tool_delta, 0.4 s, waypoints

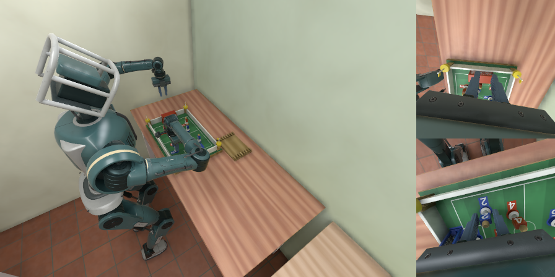R -183 865 765, 0 100 0, -54 0 84, 32. L -291 720 1117, 0 100 -1, 91 0 42, 25. Base. Camera 925, 1 72 70, 100 -1 0

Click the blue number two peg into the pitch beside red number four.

R500500487500500500500 L500500501 B500500500
